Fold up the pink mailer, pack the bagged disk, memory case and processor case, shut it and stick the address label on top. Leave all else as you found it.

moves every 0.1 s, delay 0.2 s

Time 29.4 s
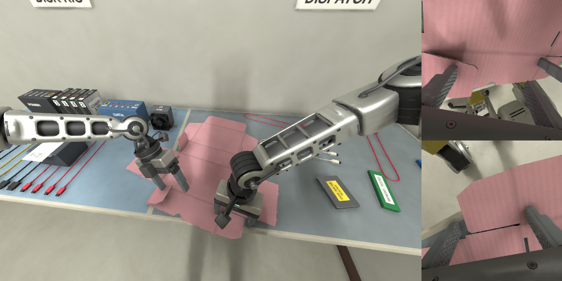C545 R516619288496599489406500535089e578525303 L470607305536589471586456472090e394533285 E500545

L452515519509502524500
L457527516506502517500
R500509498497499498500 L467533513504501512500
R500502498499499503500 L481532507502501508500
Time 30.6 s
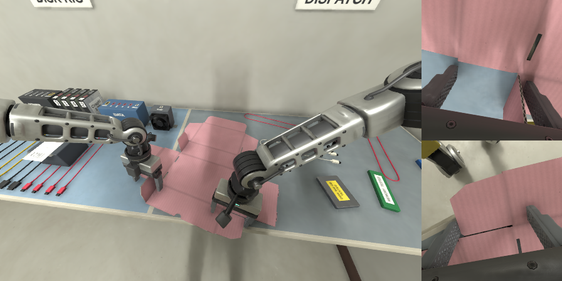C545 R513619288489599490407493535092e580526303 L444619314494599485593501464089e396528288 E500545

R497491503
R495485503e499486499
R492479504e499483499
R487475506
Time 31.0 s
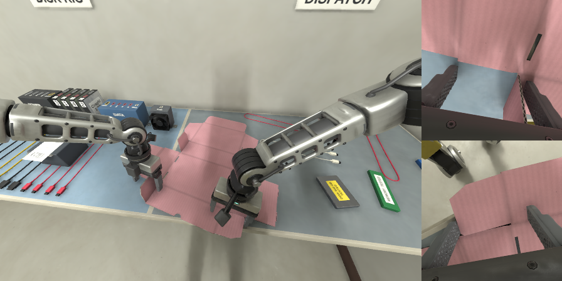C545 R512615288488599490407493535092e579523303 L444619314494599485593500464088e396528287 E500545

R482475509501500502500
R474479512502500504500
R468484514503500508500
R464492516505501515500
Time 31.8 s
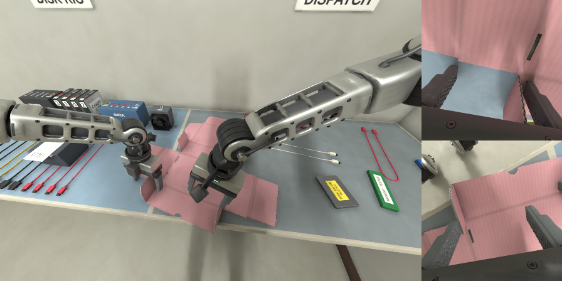C545 R494599296470595499410472534087e576517304 L444619315494599486593501464089e397528288 E500545

R486519507502501510500
R490515505
R495511503e496506502
R499506503e498502501 Le507501506
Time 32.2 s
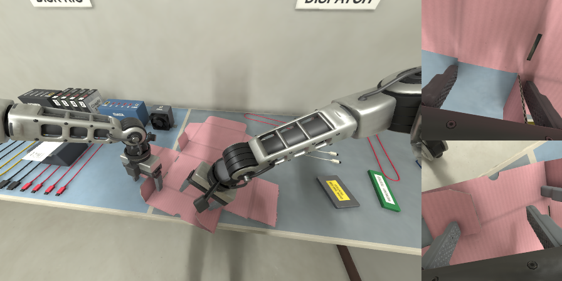C545 R488609298453588504418454534091e579529303 L444619314494599485593500464089e396528287 E500545

R500501502
R503492501
R509484498500500498500
R524484492496499488500
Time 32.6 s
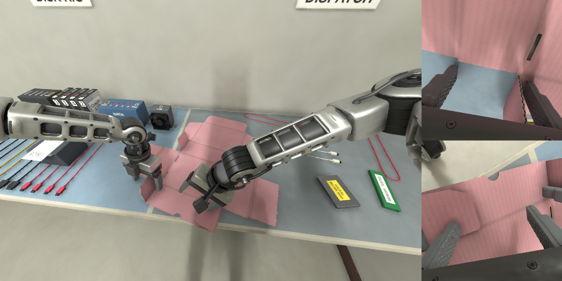C545 R488609298452588504418453534091e579530303 L444618314494599485593500464089e397527288 E500545

R535489488492498478500
R526494490493498482500
hold
hold
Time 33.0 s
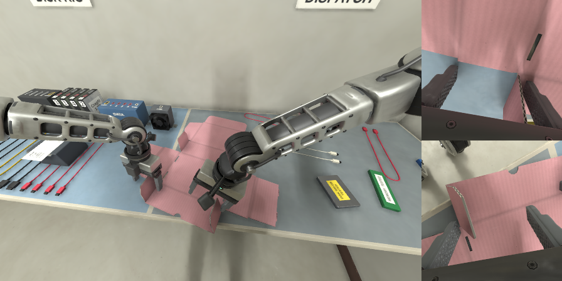C545 R498604294470595498410473535091e579521303 L444618314494599485593500464089e397527288 E500545

R500501502499500500500
hold
R500501501
hold
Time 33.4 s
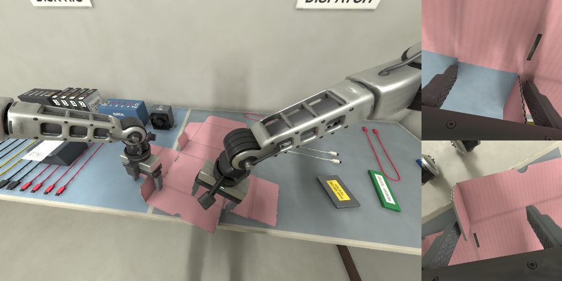C545 R499604294473596496409476535091e578519303 L444618314494599485593500464089e397527288 E500545

R500500500500500499485 L500511500501499503483
R503491495501501492500 L505500495501499502500
R507480488503503484491e471469501 L508487490502499501471
R506478486503511483500e468468500 L508482488511500496500
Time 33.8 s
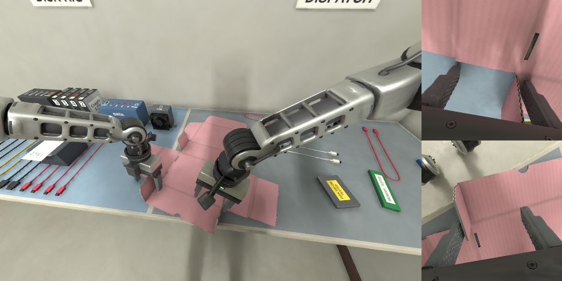C545 R499603293474597496409477535076e578518303 L445618314495599485593499464073e396527287 E500545

R503484487501522487497 L508486489523500491484
R500493492500529493500 L507494492530500489500e465507464
R497498497499531497497 L506496495531500488493e467518461
R496500498499532499500e495499502 L504497496527500489500e473521463
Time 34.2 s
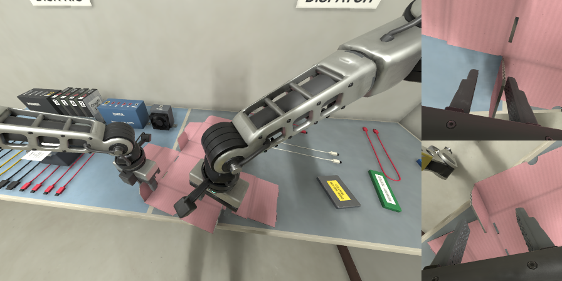C545 R501595288495600502416495554064e567508302 L448613309503600507593500464037e390524281 E500545

R496501498499533500497e492498500 L503497497521500491482e481520468
R497501497499533500500e492498500 L502498500513500495500
R496501498499533500497 L501499501506500498488
R496500498500533500500
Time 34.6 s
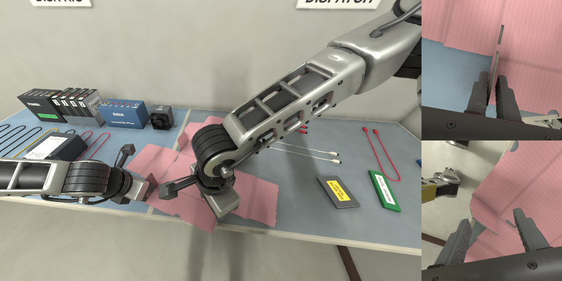C545 R500595287498600502450497587058e563506302 L450612307516590541594499465012e379532266 E500545

R496500497500533499497
R496500497500533499500
R496501498500533500500
R497500499500528500500e494497499 L500500501496500502500
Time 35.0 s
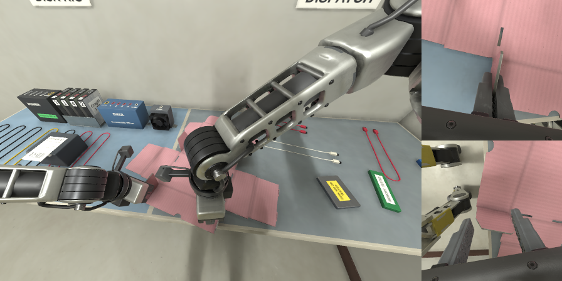C545 R498595285500600502496498600052e559506302 L450612307517588544594500465002e378533264 E500545

R497500498500521500500 L500498503490500504500
R495500500503513499500 L501496506483500507500e515489525
R491501504506505499497 L502495509477500510500e521493532
R487502506508501498497 L503494510471499512500e527499537
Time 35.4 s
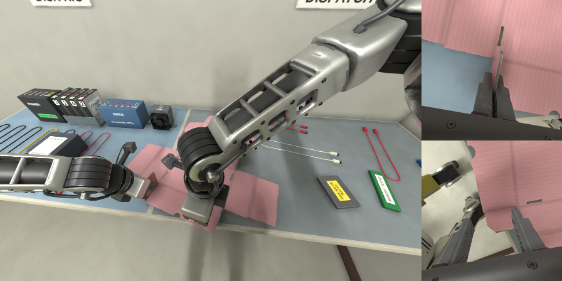C545 R497595284501600503533497594052e556505302 L450611308514593535593500464002e380531267 E500545

R482503509511500498500 L504495511466499513500e539501544
R478504511515500498496 L506496511463499514500
R476506514518499499500 L507498512464499514500
R476510516520499501495e460504491 L506499511468500513500
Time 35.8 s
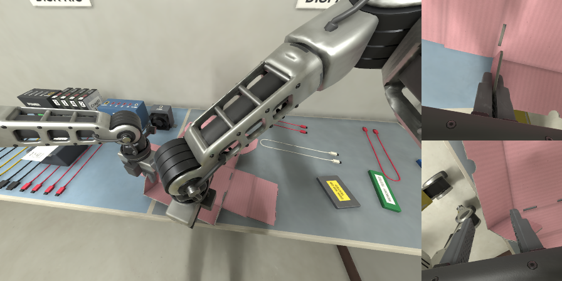C545 R490596287504598517535483592045e546503301 L452608313497600493593500464002e391530282 E500545

R480515518520499502500e469519497 L504500508476500509500
R485520518518499503490e481532504 L502501505486500506500
R492524518513499503500e494539509 L501502502493500503500
R498526517509499503482e503540510
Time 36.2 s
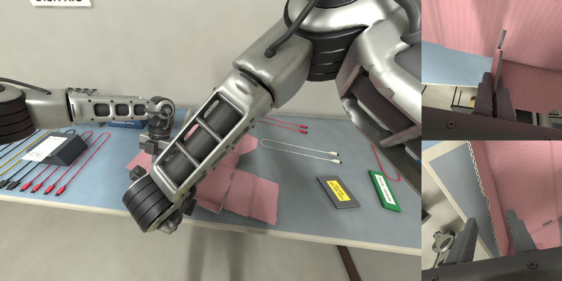C545 R481601294502590544535458584031e530505298 L454607317483587453594500465002e412533297 E500545

R502525515e511537510
R504522511501500501488e513531508
R503513507500500500500e508518504
R503510504 L499500500499500500533
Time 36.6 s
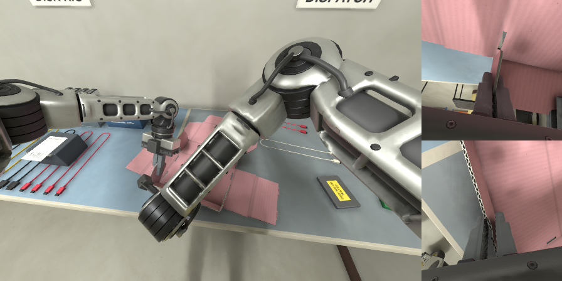C545 R480611301499584554535450579004e530522302 L454607318481585451593500464002e416534299 E500545

hold
hold
hold
L501499502500500500506
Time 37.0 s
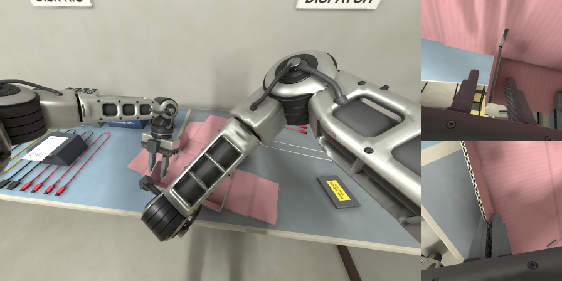C545 R480612302499584555534449579004e532525303 L454607318481585451593500464035e416534299 E500545

L502488510503501498500
L504474520507504495510
R503508503494501502500 L506464530509508492500
R503507504490500503500 L509463535510513489506
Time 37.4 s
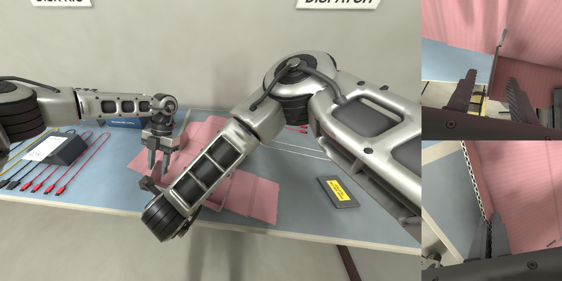C545 R480612302499583555534448579004e532525303 L455604320482587453593499463051e416533299 E500545

R504507505482499506500 L510475535508521487500
R504507506475499509500 L511491531506529486506
R504508506472499510500 L511501529505533487500
R504509505473498510500 L511503528505535488506
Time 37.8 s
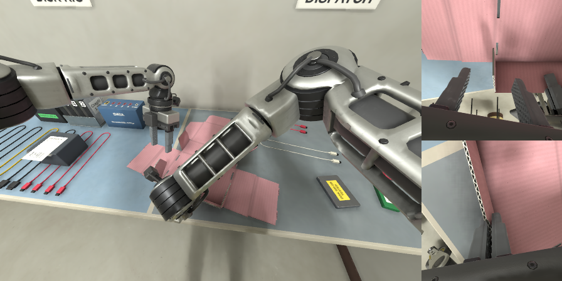C545 R481611303492593537535468588003e544524306 L459591335489595470576489436063e417526300 E500545

R503510503480499508500 L510503528506535489500
R502512500488499505500 L511503528506535489507
R501514498493499503500 L511503527506536490500
R501516497 L511503527507536492506
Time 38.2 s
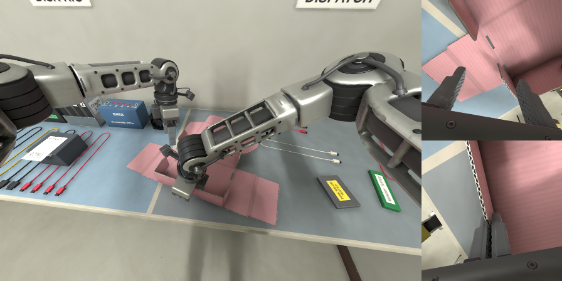C545 R481611305482598512536495593003e555526307 L463592345493598482539486409076e420528301 E500545

L511503527508536493500
L510505527507535494500
L507514521506527496500
L505524514504517498500
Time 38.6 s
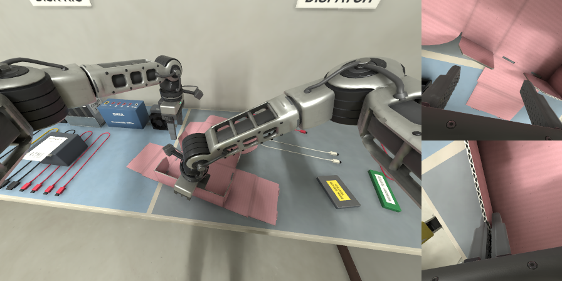C545 R482612306480598510536498593003e558528307 L467593357498600495487494401082e425529302 E500545

L502520507502508499500
L501508503501503500500
hold
hold
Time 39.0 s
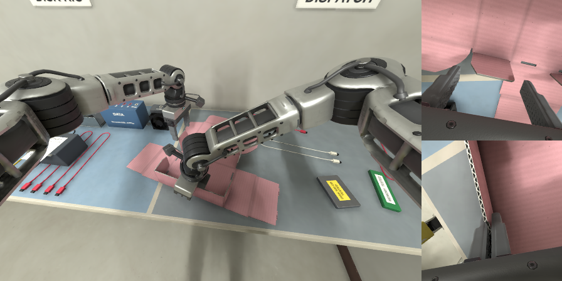C545 R482612306480598509536498593003e558528307 L469600362500600500465500406082e429534303 E500545

hold
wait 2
L499500500
hold
hold
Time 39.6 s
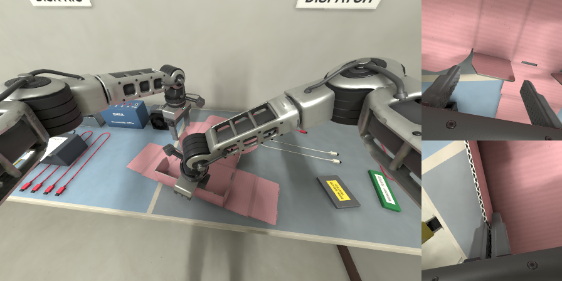C545 R482612306480598509536498593003e558528307 L469600362500600500465500406082e429534303 E500545

hold
R500512497 L500514501
R500513497 L500527501
R500514497 L500531501
L500524500
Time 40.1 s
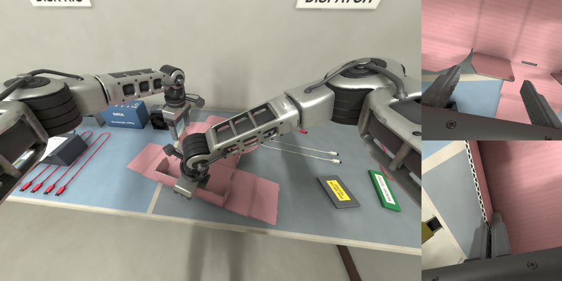C545 R481612306480598510536498593003e558528307 L469601362500600500465500406082e429534303 E500545

R500515497 L499513496
L496503492
L495494491
L494489490e485488498
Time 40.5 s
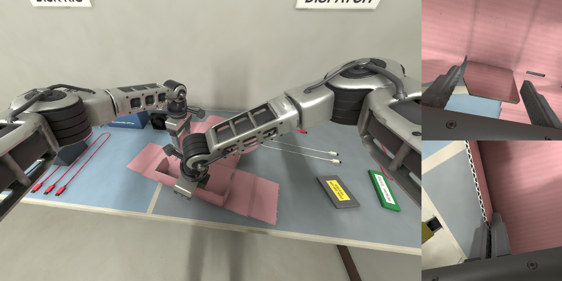C545 R481612306480598509535498593003e557528307 L469611361499600500465500406082e429539303 E500545

L494486486
L492484482
R501510498 L491486478
L490488476498500500496
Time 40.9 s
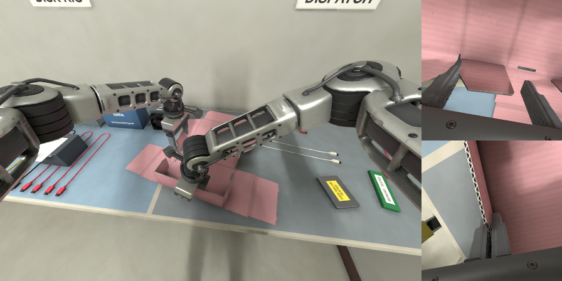C545 R481614305480598508534499594003e557529307 L467607357500600502465502406084e423536301 E500545

L490494473
L490499473496500501492
L491503475
L491508477495500502493
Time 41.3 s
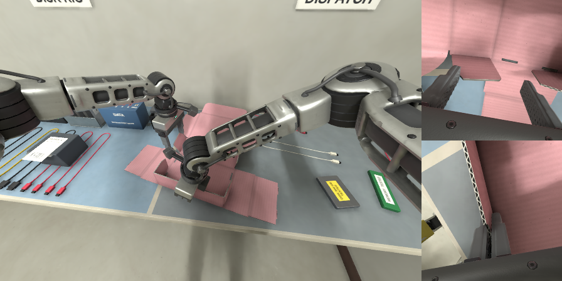C545 R481614305480598508534499594003e557530307 L465599349501600504465504406082e413531298 E500545

L492512480
L493516481495500502494
L493520483
R501507500 L493523485496501501496
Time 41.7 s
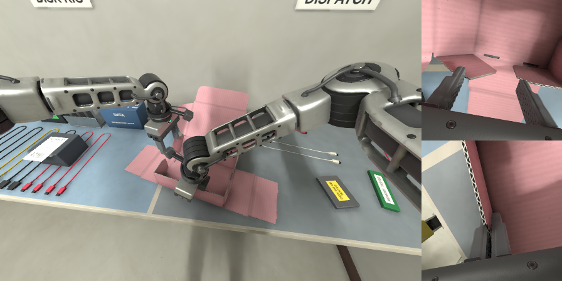C545 R481614305480598508534499594003e557530307 L462598341501600504465504406070e406530295 E500545

R501502500 L495524490
R501496500 L497524495
R501495500
L499523499
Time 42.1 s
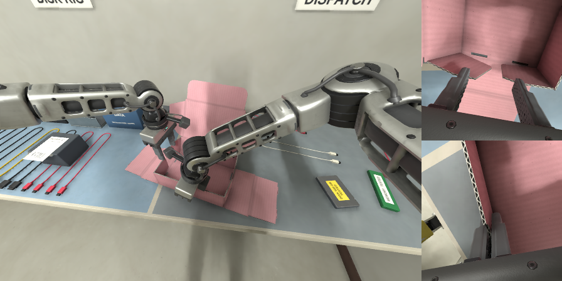C545 R482614306480598509534499594003e557530307 L460600336501600505464505407058e403531293 E500545

hold
L499522499494500502500
R500500500
hold
L498519498493498502500
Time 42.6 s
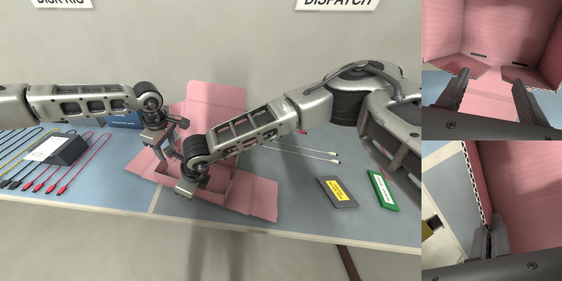C545 R482613306480598509534498594003e558529308 L460600336501600505464505407058e403531293 E500545

L497516496492497502500
L495515495492497502500
L495514493492499502500
L495514491492499503500
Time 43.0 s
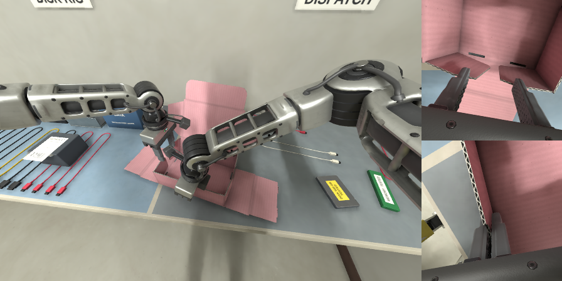C545 R482613305480598509534499594003e558529307 L460600335500600503466503406059e403530293 E500545

L496514491492499503500
L496515493493500502500
L496516494494500502500
L497516495
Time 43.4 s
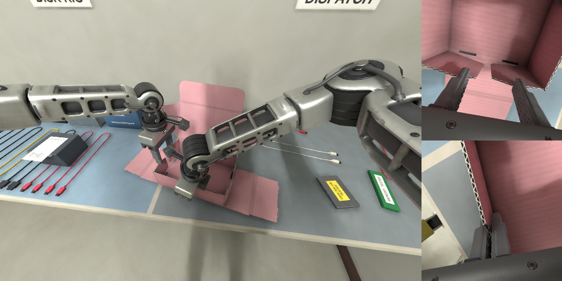C545 R482613305481598508534499594003e558529307 L459601332498600497468497405058e403531292 E500545

R499498499 L498515496496500501500
L499514498496500501500
hold
hold
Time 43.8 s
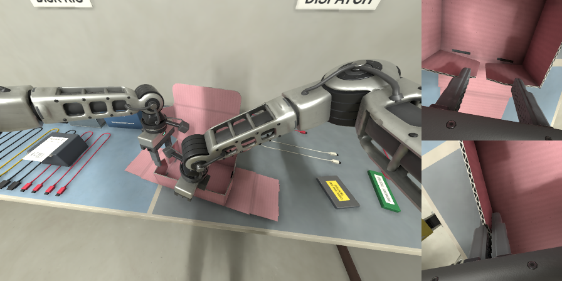C545 R482613305482598508534498594003e557529307 L458602331497600494467493406057e403531292 E500545

R499497499499501502527
hold
hold
hold
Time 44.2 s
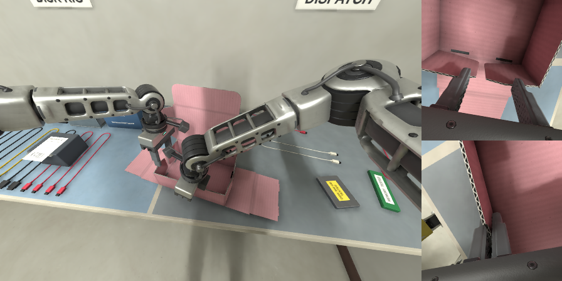C545 R482613305482598508534498594017e557529307 L458602330497600493467492406057e403531293 E500545

R499499501499500500503
R502485500499500500500
R506469499499500500505
R509458499500499500500e516470496 L499514500
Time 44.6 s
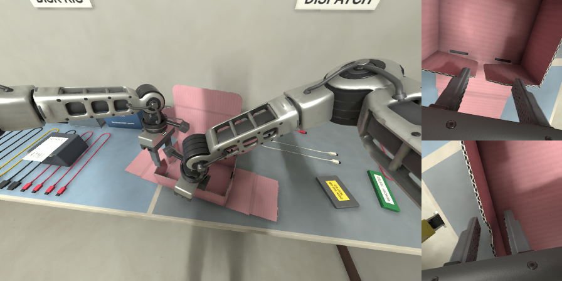C545 R482612305481598508535499594033e558528307 L458602330497600492467491406058e404531293 E500545

R513455498500496499503
R522464500502486498500
R531478503503475496500
R535491505504469495500
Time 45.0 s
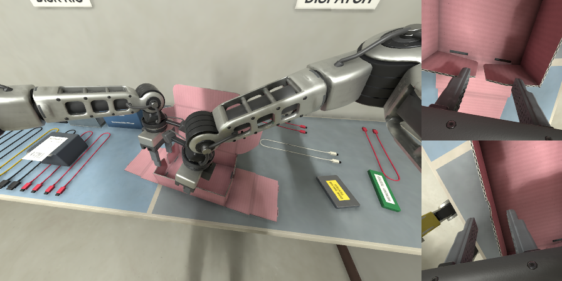C545 R486595304481598508533499594041e564517306 L458602330497600492467491406058e404531293 E500545

R535499506504467495504
R535503506504466495500
R535503506504465495500
R535502506504465496500e528500487
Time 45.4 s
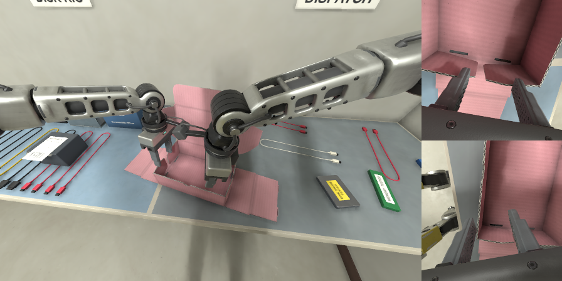C545 R500589305483598507492492599045e577513302 L458602330497600492467491406058e404531293 E500545

R536502506503465496503e528499485
R536503505503465496500e527501484
R535503506503466496500e527502483
R536504506503466496500
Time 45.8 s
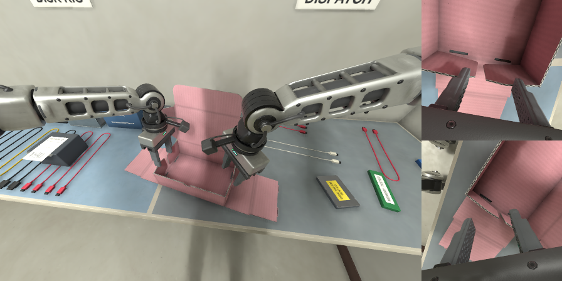C545 R517590307487599505439488578048e594514295 L458602330497600492467491406058e404531293 E500545

R537507504502467496500
R538518500502474497500
R537530496501483498503
R535538494500492498500
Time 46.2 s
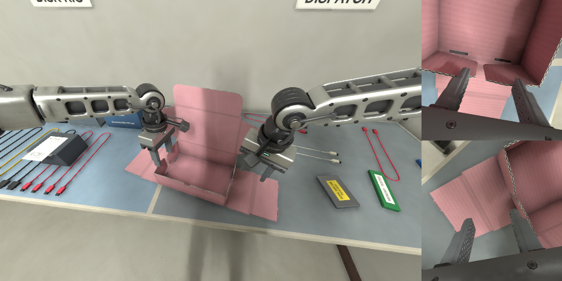C545 R533592308490599504409489540048e606517286 L458602330497600492467491406058e404531293 E500545

R531539493
R525533493e513512486
R518524495500500500500
R509513499
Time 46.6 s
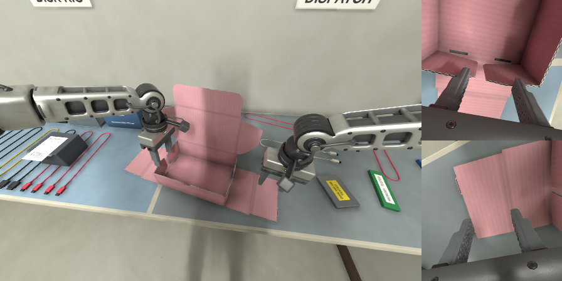C545 R547607305491600503405491530051e614524279 L458602330497600492467491406058e404531293 E500545

hold
hold
hold
hold
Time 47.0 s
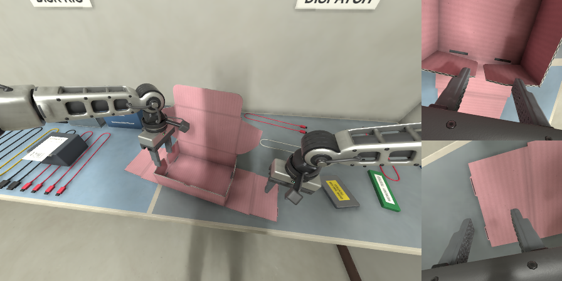C545 R551612304491600503405490530051e615525277 L458602330497600492468491406058e404531293 E500545

hold
R499501503
R499501504
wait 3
R497512500
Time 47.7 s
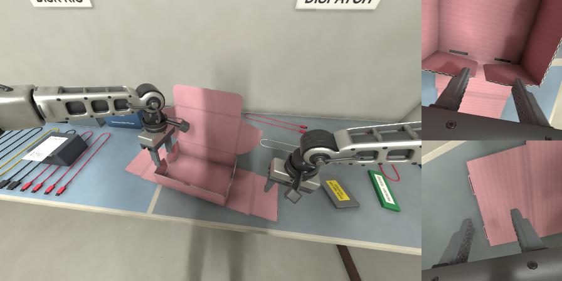C545 R550612305491600503405491530051e615525278 L458602330497600492468491406058e404531293 E500545

R495521500500501500500
R495520501e497515506
R496512502e499513502 Le502504501
R494506504e497507504
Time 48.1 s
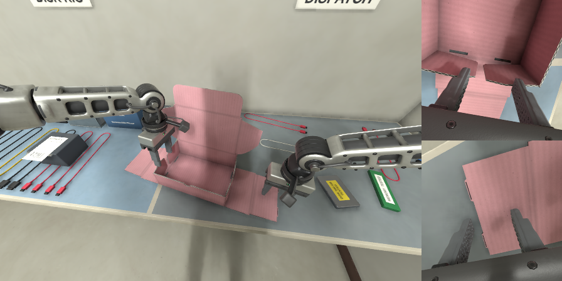C545 R549617304491600503405491531051e613528280 L458602330496600492468491406058e404531293 E500545

R491502505
R491502505500500501497
R495500503
R496495503
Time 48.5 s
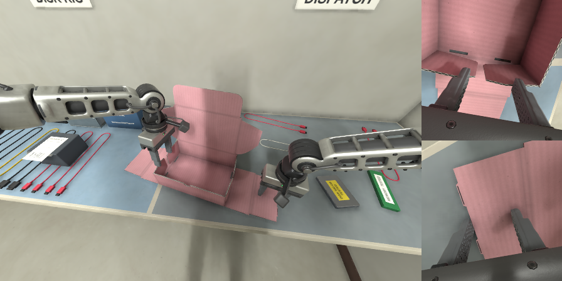C545 R547619305492600503405492531053e612531282 L458602330496600492468491406058e404531293 E500545

R496489503
R494482504
R491478505
R487477506
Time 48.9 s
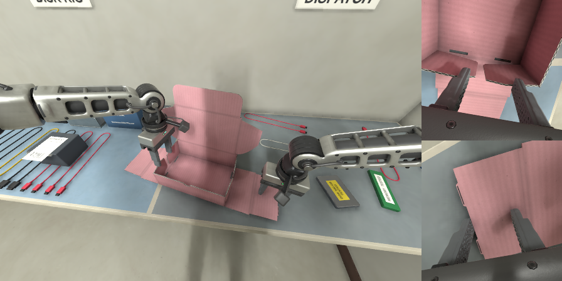C545 R547616305492600503405492531052e612530282 L458602330496600492468491406057e404531293 E500545

R484478507
R481481508
R481484508
R494490504502499506500
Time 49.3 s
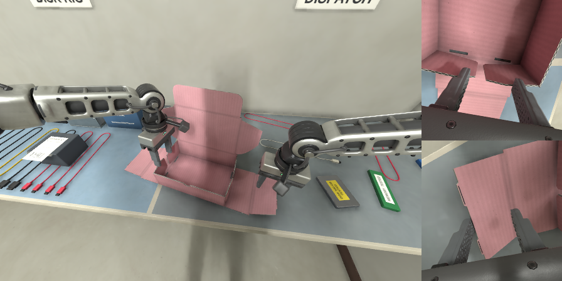C545 R543607306492600503405492532052e611526283 L458602330496600492468491406058e404531293 E500545

R511497498503499510500
R523508493503500510500
R524516492503500507500
R515514496501500504500
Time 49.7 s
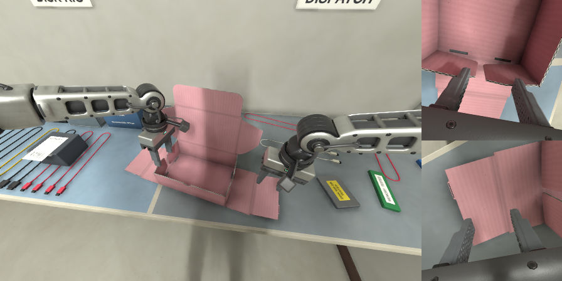C545 R545604306482598506407481531050e617527275 L458602330496600492468491406058e404531293 E500545

hold
hold
R500500502500500500500
hold
